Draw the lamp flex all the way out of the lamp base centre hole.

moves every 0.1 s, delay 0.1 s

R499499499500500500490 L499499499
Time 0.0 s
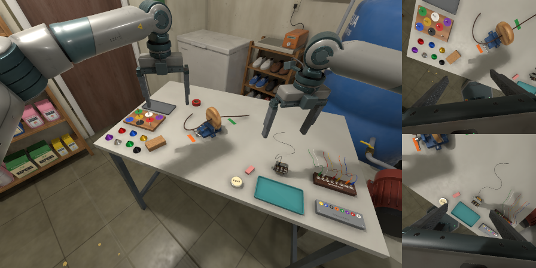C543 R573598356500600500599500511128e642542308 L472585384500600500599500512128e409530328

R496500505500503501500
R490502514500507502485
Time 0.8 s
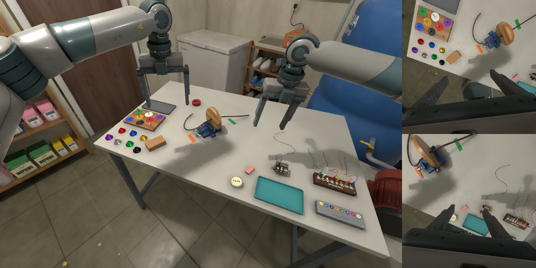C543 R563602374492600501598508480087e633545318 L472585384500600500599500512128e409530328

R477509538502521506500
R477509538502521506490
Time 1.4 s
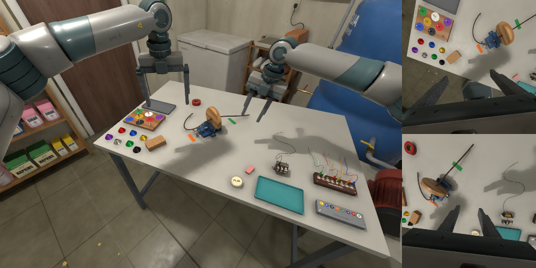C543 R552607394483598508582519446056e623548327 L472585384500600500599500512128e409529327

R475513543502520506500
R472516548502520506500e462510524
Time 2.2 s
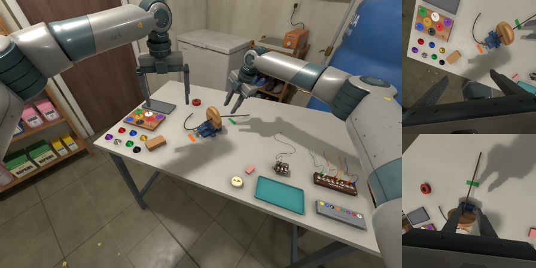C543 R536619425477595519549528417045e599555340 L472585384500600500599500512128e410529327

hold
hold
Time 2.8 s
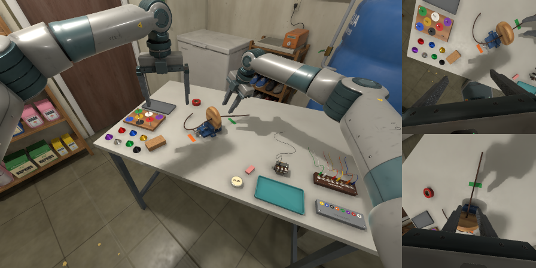C543 R536619426476595520546529416045e598555341 L472585384500600500599500512128e409529327

R493523503499500501500
R491534505
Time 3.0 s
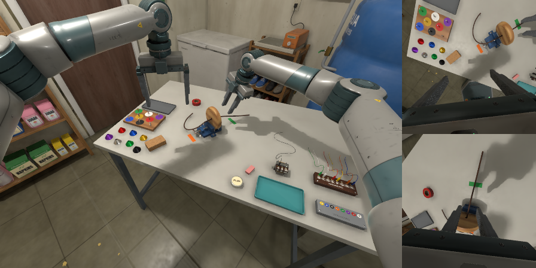C543 R535623427476595520546529416045e597557341 L472584384500600500599500512128e409529327

R489539506499500502500
R490534505e479519505
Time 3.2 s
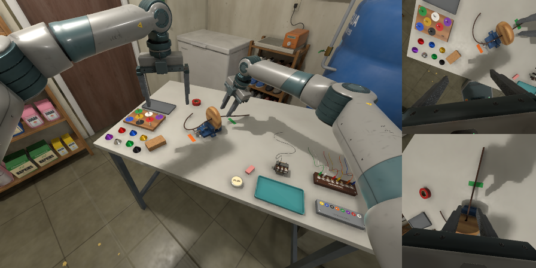C543 R533630428475595519546529416045e594561342 L472585384500600500599500512128e409529327

R493526504500500501500
R496514501
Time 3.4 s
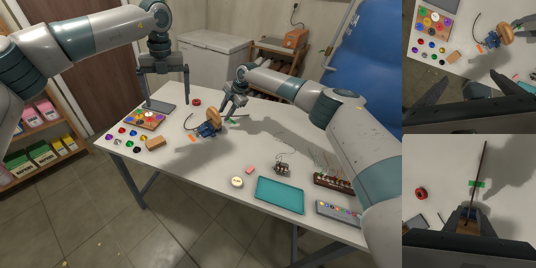C543 R532636429474595519546529416045e591564342 L472585384500600500599500512128e409530327

hold
hold
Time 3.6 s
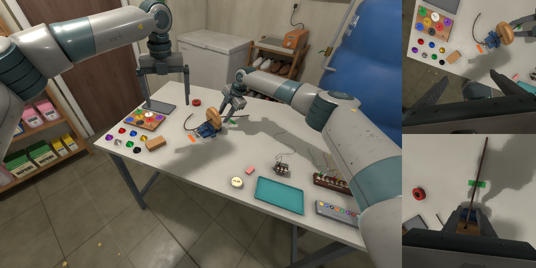C543 R531637429474595519546529416045e591565342 L472585384500600500599500512128e409530327

R499499499500500500460
R499499499500500500460
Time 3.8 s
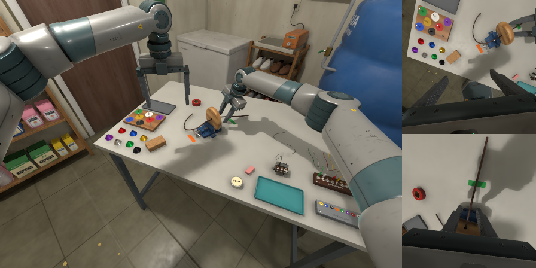C543 R531637430474595519546529416033e591565342 L472585384500600500599500512128e409530327

R499498498500500500467
hold
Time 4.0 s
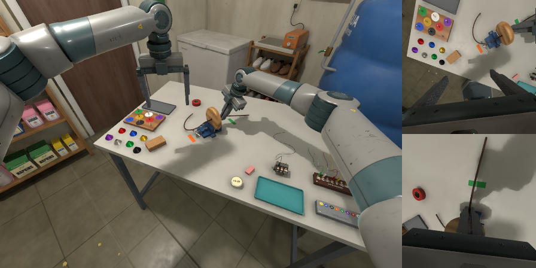C543 R531638430474595519546529416005e590565342 L472585384500600500599500512128e409530327

R500498498
hold
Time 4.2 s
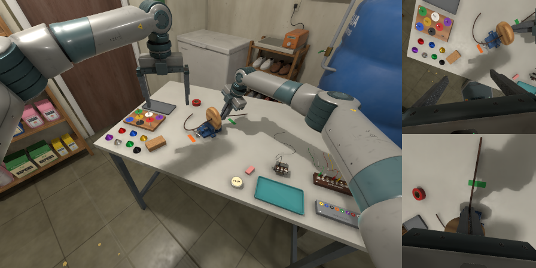C543 R531637429474595519546529416005e591565342 L472585384500600500599500512128e409530327

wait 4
R499498498
R499497497
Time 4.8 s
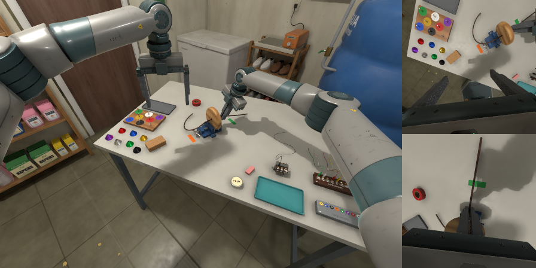C543 R531637429474595519546529416005e591565342 L472585384500600500599500512128e409530327

hold
hold
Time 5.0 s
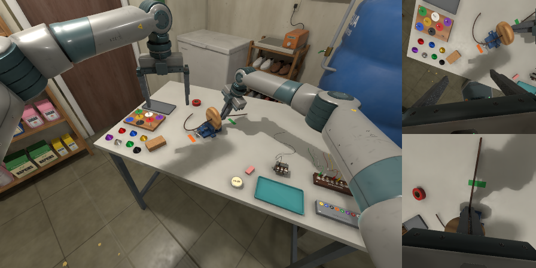C543 R531637429474595519546529416005e591565342 L472585384500600500599500512128e409530327

hold
R509496504501502499500
R520493509502504497500
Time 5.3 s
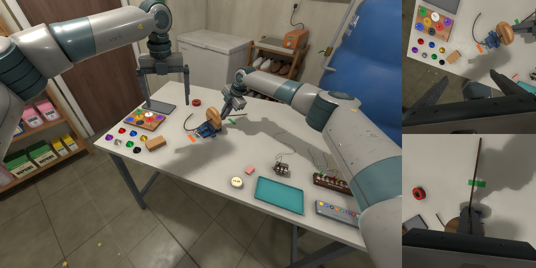C543 R531637429474595519546529416005e591565342 L472585384500600500599500512128e409530327

R536489515503507495500
R547487518504509494500
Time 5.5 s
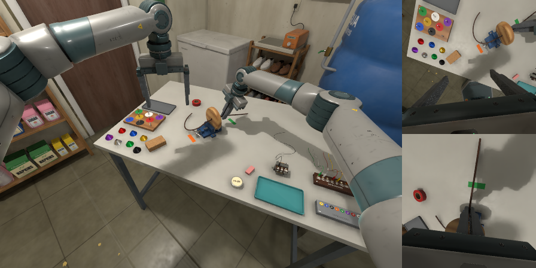C543 R535636431476595520544529415005e592564342 L472585384500600500599500512128e409530327

R555486519504510494500e510490497
R559486517504510494500e512488497
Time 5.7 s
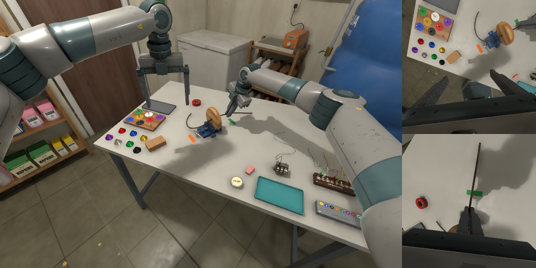C543 R543634434481595524540530413005e595562341 L472585384500600500599500512128e409530327

R563487513505511494500
R563487509505512494500
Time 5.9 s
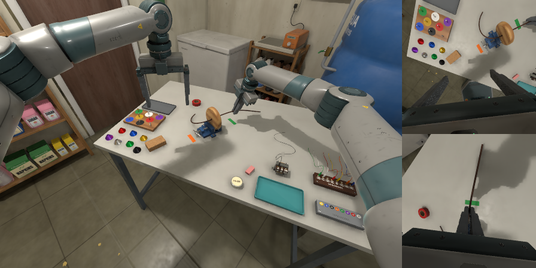C543 R554632438486595527536530412005e598560340 L472585384500600500599500512128e409530327

R564489504504513495500
R564489501504513496500
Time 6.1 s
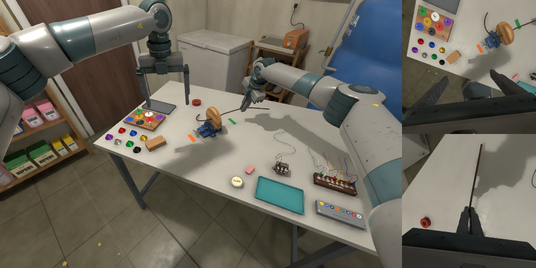C543 R564630439491595530531532410005e603558338 L472585384500600500599500512128e409530327

R565491497504512497500
R565492495503511497500e527495487
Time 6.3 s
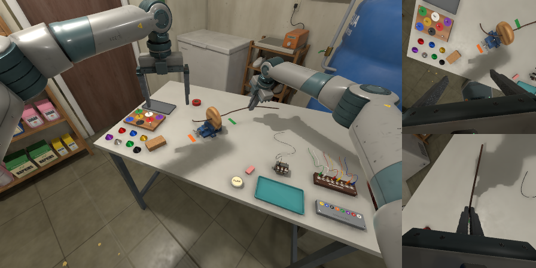C543 R575628439495594533524533409005e609558335 L472585384500600500599500512128e409529327

R565492493503510497500
R564491493503510497500
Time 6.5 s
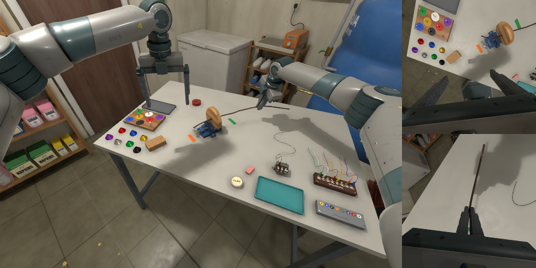C543 R586627438499594535519534408005e614557332 L472585384500600500599500512128e409530327

R564492493503510497500
R564493493503510497500
